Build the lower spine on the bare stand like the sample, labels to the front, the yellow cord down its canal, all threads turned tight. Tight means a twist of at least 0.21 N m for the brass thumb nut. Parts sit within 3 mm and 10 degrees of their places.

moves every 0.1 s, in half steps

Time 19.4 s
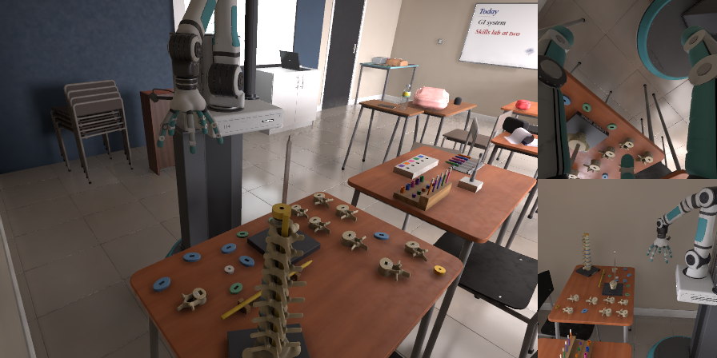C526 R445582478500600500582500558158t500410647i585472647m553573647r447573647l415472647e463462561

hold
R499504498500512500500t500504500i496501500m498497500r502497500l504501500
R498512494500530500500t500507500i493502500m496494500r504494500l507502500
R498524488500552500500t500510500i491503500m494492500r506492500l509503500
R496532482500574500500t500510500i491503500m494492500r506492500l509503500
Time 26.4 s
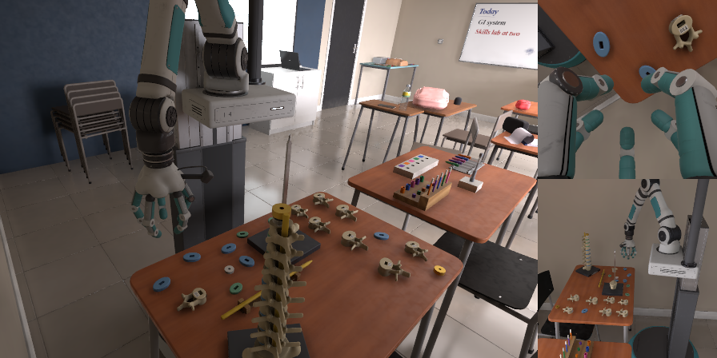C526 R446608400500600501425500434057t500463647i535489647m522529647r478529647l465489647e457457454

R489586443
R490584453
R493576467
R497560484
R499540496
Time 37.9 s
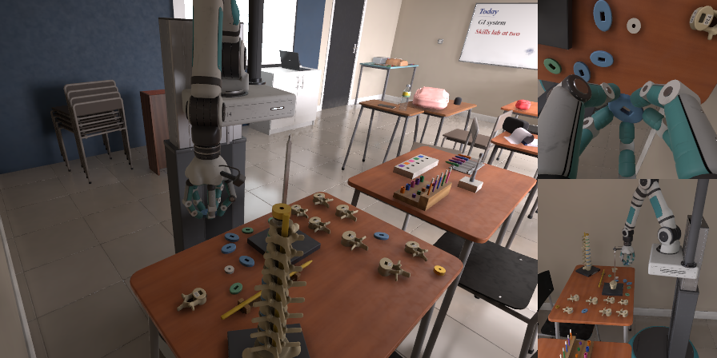C526 R470605420500600500400499498036t500474646i518494644m515521646r485520646l477492646e469452461

R565390522500478500500
R565390522502478499500
R565388522502478499500
R564388520501478497500
R565390522501478497500i497500498r508492495l508503497
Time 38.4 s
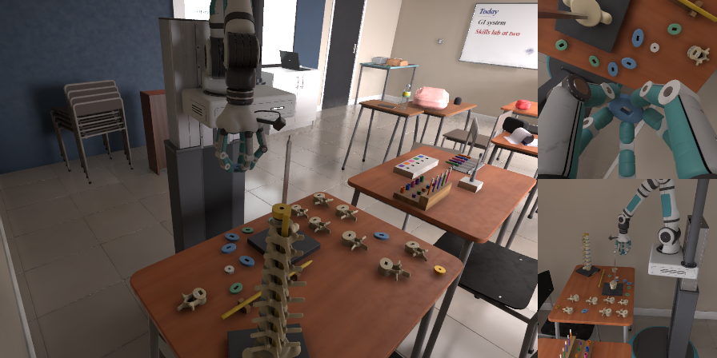C526 R488575426500600499402499478036t500474646i518494644m515521646r485520646l477492646e472439492

R567392522502478499500
R574398523502478499500
R582406525502478499500
R590428528502478499500
R590456528501480497500
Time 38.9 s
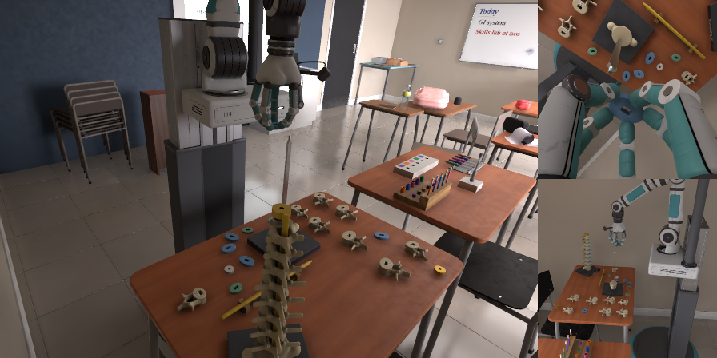C526 R510552433499600499409499459035t500474646i517494643m515521646r485520646l477492646e468437510

R565490518501486497500
R537512509502492499500
R513514502
Ri498501500
R498500501499500498500
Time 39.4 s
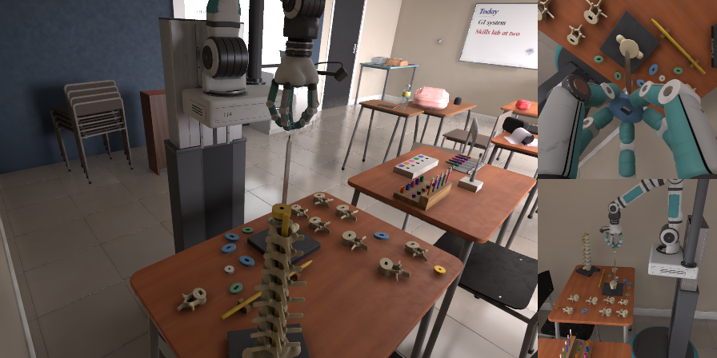C526 R517553435499600500411499454035t500474646i518494643m515521646r485520646l477492646e469437508

hold
hold
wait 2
R497498497
R495500498
R495500498
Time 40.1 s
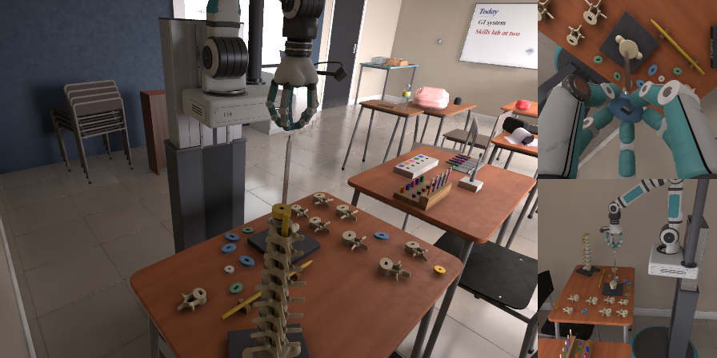C526 R517553435500600500411500454035t500474646i518494644m515521646r485520646l477492646e469437508

hold
hold
hold
R500506500499498498500
R500514500497496499500m489491493r509492494l508504496
R500516500
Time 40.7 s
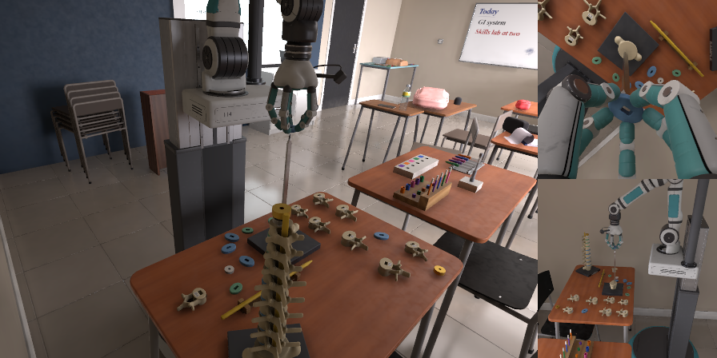C526 R517555435500600499412500452035t500474646i518494644m515521646r485520646l477492646e470437507

R498512501
R497510499
R497508499
R498506501
hold
hold
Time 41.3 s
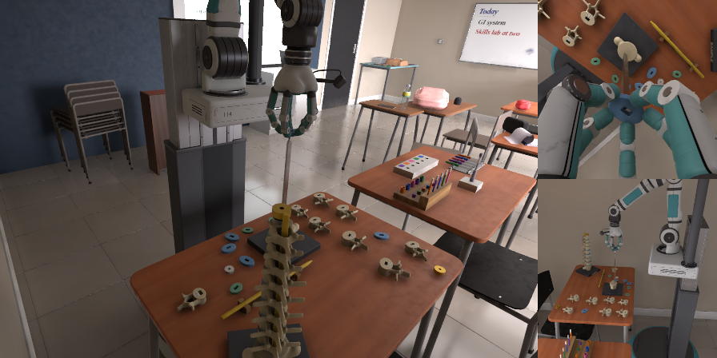C526 R517557435500600498412500452035t500474646i518494644m515521646r485520646l477493646e471437506

R496492501
R496484501
R498480501499502498500
R498480501499502496500m488492494l508502497
R498486501
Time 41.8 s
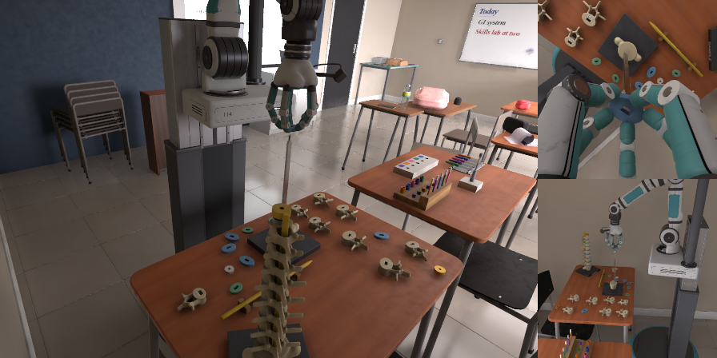C526 R517554435502600498412500453035t500474646i518494644m515521646r485520646l477493646e469437509

hold
hold
R497508499
R497514499i499501499r508492496
R497516499
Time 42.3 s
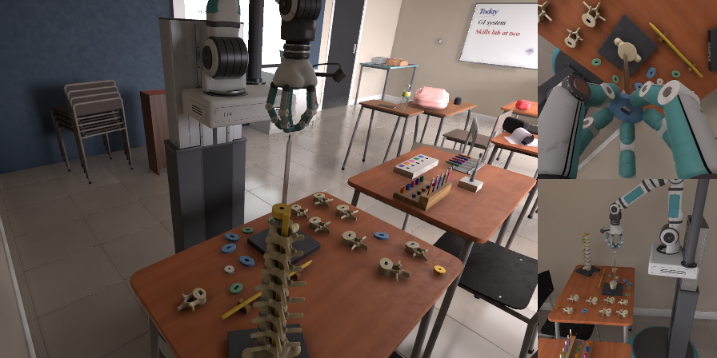C526 R517555435502600498412501453036t500474646i518494644m515521646r485520646l477492646e469437508

R498512501
R498510501
R498508501
hold
hold
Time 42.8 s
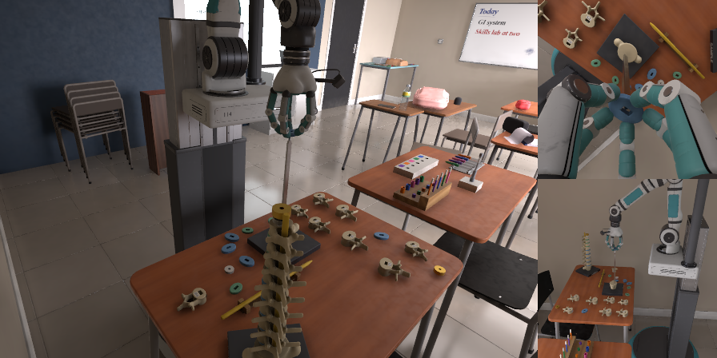C526 R517557435502600498412501453036t500474646i518494643m515521646r485520646l477492646e470437507

hold
R497510499
R497520499500498500500
R498526501501498502500
R500524500
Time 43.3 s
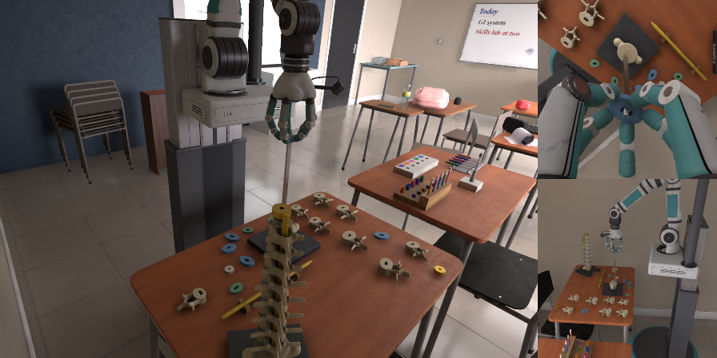C526 R517561435501600498412500452035t500474646i518495643m515521646r485520646l477492646e472437504

R500526500503498501500
R499538498506498504500i496501499m494490495r508490495l510503495
R502542493518500515500
R504542492531500528500
R507546489537500534500
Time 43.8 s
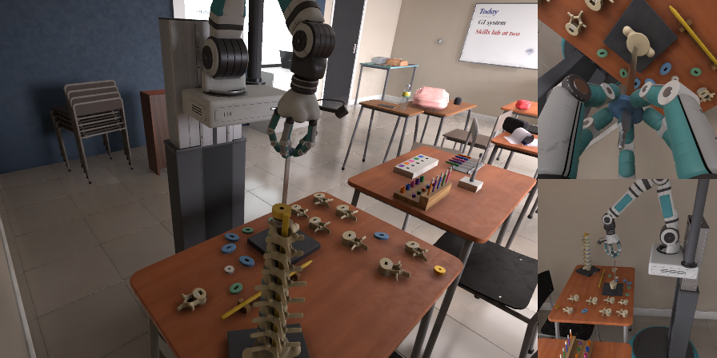C526 R517571435486598515413495451035t500474646i517494643m515520646r484520647l476493646e481440490

R507550489540500537500
R508556491537500534500
R506562492533500529500i498501499m493493497l513503494
R502574495521500518500t500506498m494494497r512490493l514502494
R499586498
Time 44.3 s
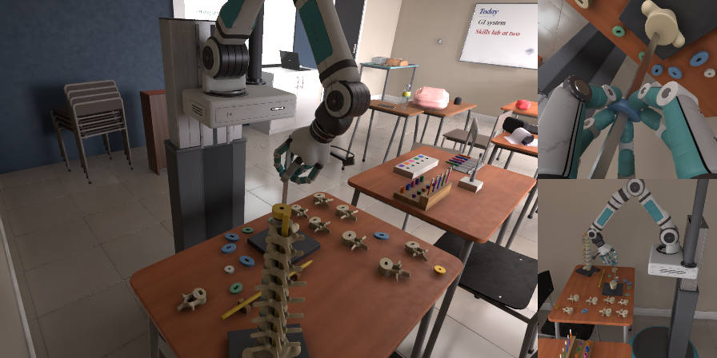C526 R518588434463584540415487449031t500477645i515495642m514518645r484519646l478494645e501457464

R498590501
R497592499t500506498i498501499m493495497l511501495
R497594499
R497592499
R498576501
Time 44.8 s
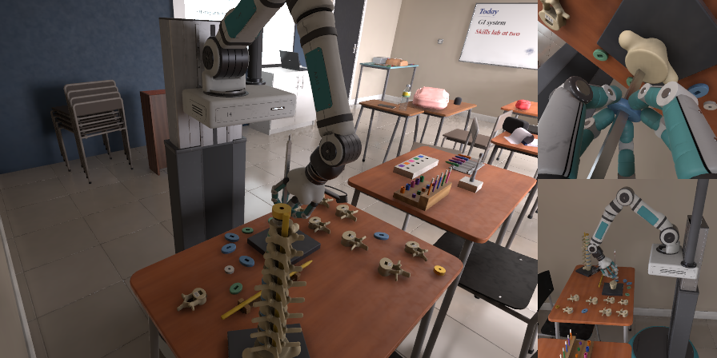C526 R518613434463584540415487449031t500476646i515495642m514518645r485518646l478494646e510472452

R498560501
R498544501i498500499m492496497r510492494l511500495
R498532501t500505498m494497497r508494495l509500496
R498516501t500502499i499500499m497499499r503498498l503500498
Rt500499500i501500500m501500500r499500500l499500500
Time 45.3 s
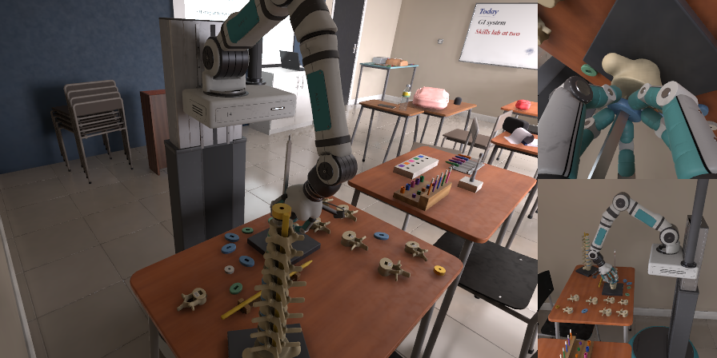C526 R518623434464584540415487449032t500476646i515495642m514519645r484519646l477493646e513480448

Rr499501500
R498498501t500499500i502500500m501501500l499500500
Rt500499500r499501500l499500500
Rt500497500i503499500m501503500r498503500l497499500
Rt500493500i509497502m503506500r496506500l493498500
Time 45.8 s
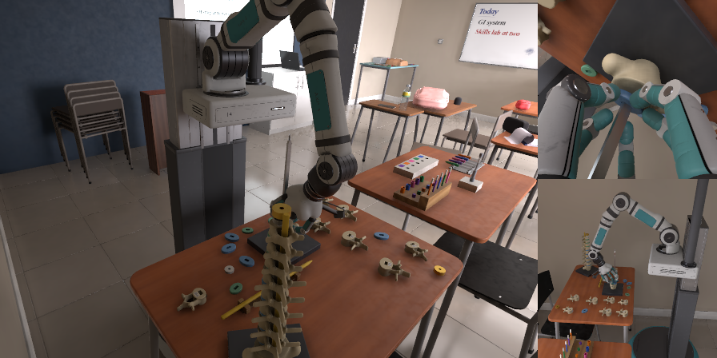C526 R518622434464584540415487449037t500473646i518494642m515521645r483521646l475493646e513480448

Rt500491500i514495503m506508500r495508500l491496500
Ri513496503m505507501r497507500l492497501
Rt500496501i511496503
Ri512496504l497499501
Rt500499500i513496504
Rt500499500i515495504
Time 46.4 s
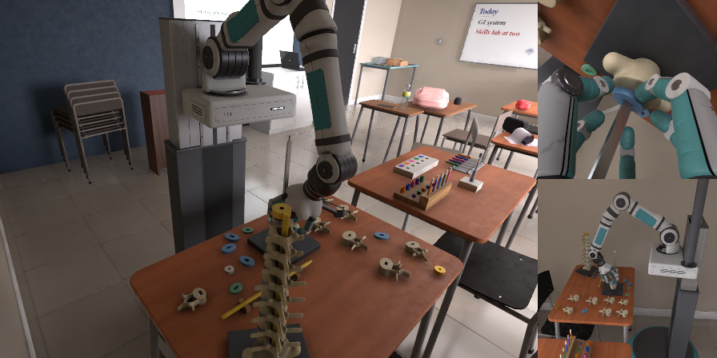C526 R518622434464584540415487449055t500465647i526491644m521528646r479528646l466489647e513479448

Ri516495505
Ri517495505
Ri518494505
R497502499i520494505
R501486496499500498500i521493505
R508468491496500495500i522493505
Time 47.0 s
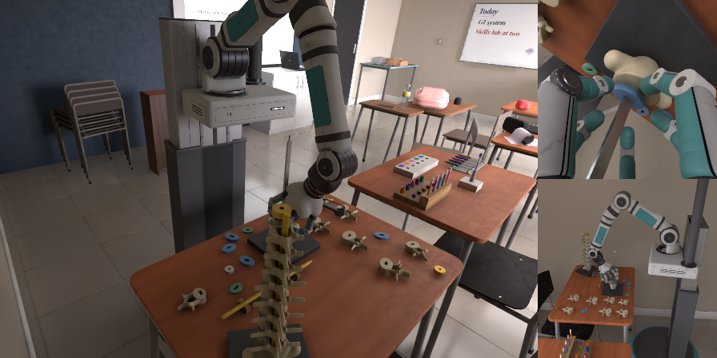C526 R519620433465585539415488449055t500464647i538487647m521528646r479529646l466489647e512478448

R528456471485500486500i517495504
R552454455473500476500t500498500i500501500m501502500r499502500l498499500
R581470466470500474500t500495500i494502498m504505500r497505500l495498500
R604490488476500479500t500493500m504506500r496506500l493497500
R616508507482498483500t500495500i496501498l495498500
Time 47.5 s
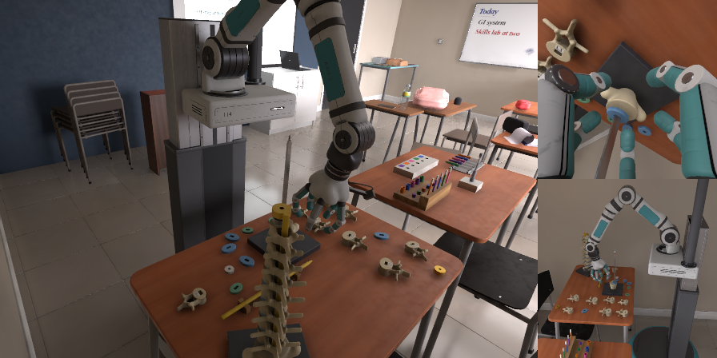C526 R540613425482596519413493451066t500458647i542486647m524533646r476533646l461487647e512469457

R620516516484498484500
R619520521485500486500
R617520519487500486500
R606530519487500486500
R592540517487500487500
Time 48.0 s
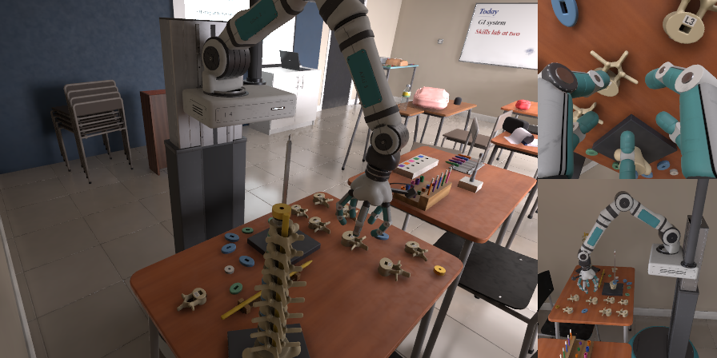C526 R571620430493600506413497451069t500457647i541487647m525535646r475535646l459487647e525475464

R557546512493500492500
R523544505
R502526499
R496508499499500498500
hold
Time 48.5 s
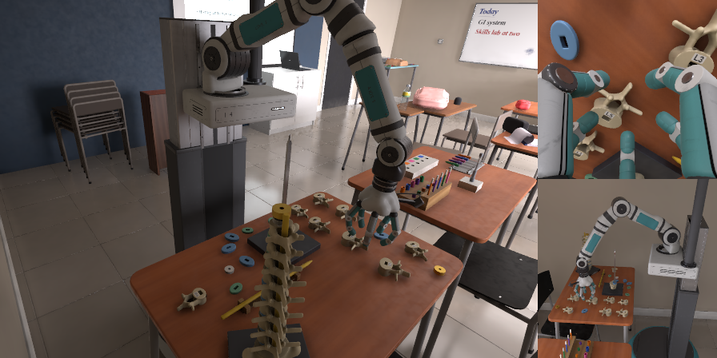C526 R577628431496600504413498451069t500457647i541487647m525535646r475535646l459487647e531482464

R496498501
hold
hold
R498514501
R498528501
R498536501
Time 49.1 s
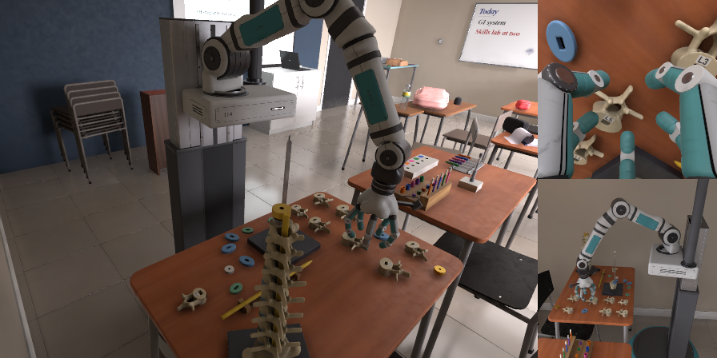C526 R577631431496600504413498451069t500457647i541487647m525535646r475535646l459487647e532485463

R500536500
R498534501
R498526501t500502500i498500500m499499500r500499500l502501500
R496514501503500501500t500505500i495502500m497496500r502496500l505502500
R496504501506500504500t500509500i492503500m495493500r505494500l508503500
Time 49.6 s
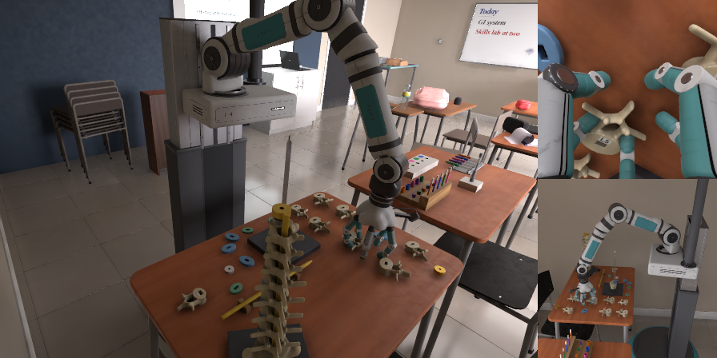C526 R577639431495600504413498451067t500459647i539487647m524534646r475534646l461487647e535491461

R494500502507500508500t500510500i490503500m494491500r506492500l510503500
R494500502507500508500t500511500i489504500m494491500r500499500l501500500
R493502504507500508500t500501499i499500499m500499499r500498499l502502498
R493502504507500508500t500501498i497501498m498498498r502494498l506504497
R493502504507500508500t500502497i495502496m496495496r506490496l512505495
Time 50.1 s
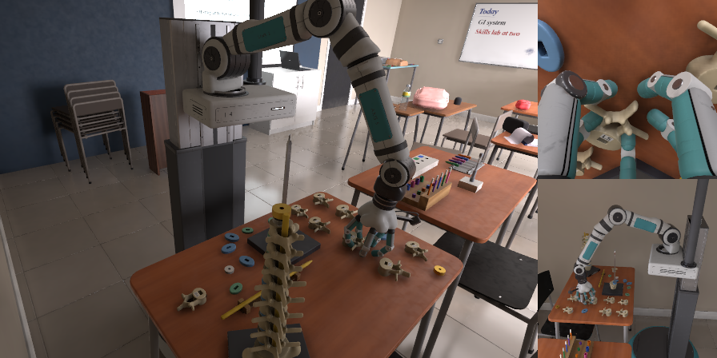C526 R576639432489599510413495451051t500469646i530490645m519526646r479531646l467488646e535494460

R493500504506500506500t500505498i493502497r506490496l511505496
R495498504506500504500
R496498501503500503500i498501500
hold
R496496501
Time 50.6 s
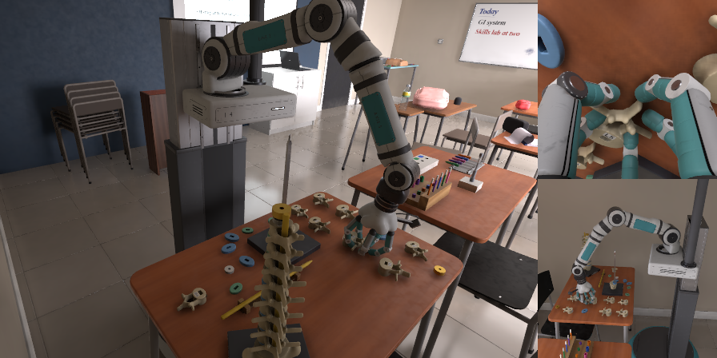C526 R576640432485598514413493450040t500474644i525492643m514520642r484529645l473487644e536496460

R496484501t500499500
R498470501
R498456501
R498448501
R498454501
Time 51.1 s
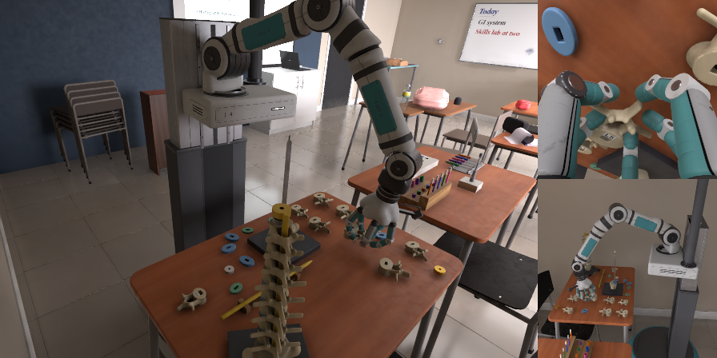C526 R575632432485598514413493450040t500473644i526492644m514520642r484529645l473487644e534490461

R498466501
R498482501
R498492501
hold
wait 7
R496496501
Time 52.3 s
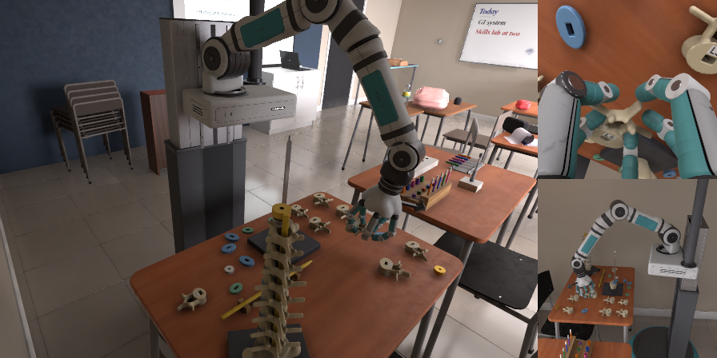C526 R576627432485598514413493450040t500473644i526492644m514520642r484529645l473487644e533487462

hold
hold
hold
hold
R498498501
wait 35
R487480500
R476456498
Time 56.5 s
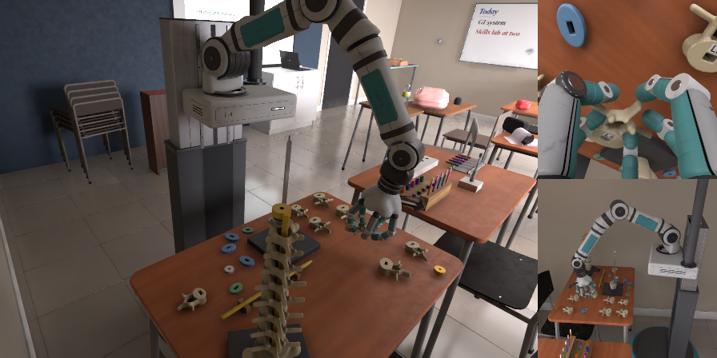C526 R575626433484598514413493450040t500473644i526492644m514520642r484529645l473487644e532485462

R461428497500502500500
R450408496501502502500
R444396496501502502500
R439392495
R439392495501502502500
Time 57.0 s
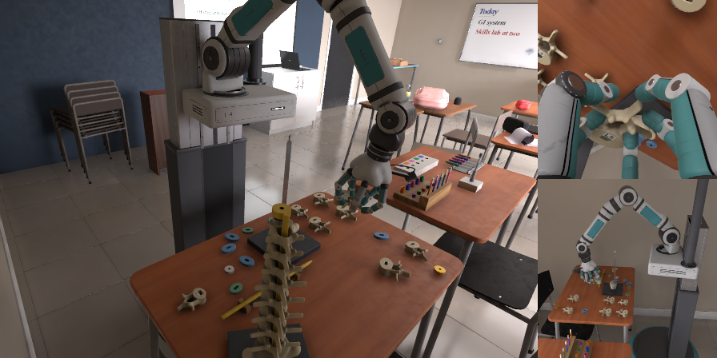C526 R562602431485598514413493452040t500473644i526492644m514520642r484529645l473487644e518466467

R441392495
R441390495501502504500
R439390495
R439392495501502502500
R439392494501502502500
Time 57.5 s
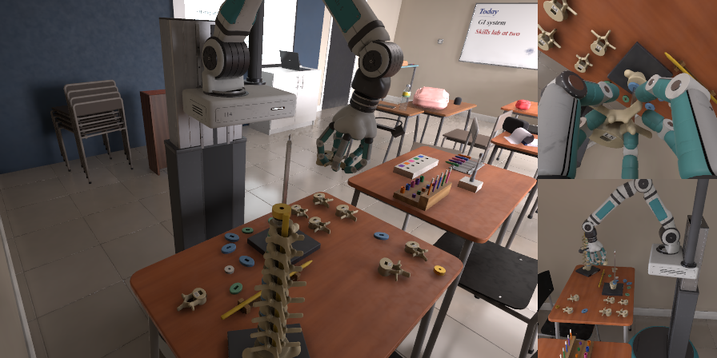C526 R546573430484598514412492454040t500473644i526492644m514520642r484529645l473487644e499449478

R434396493501502504500
R428404493
R420426494501502502500
R420454494499502503500
R446492495
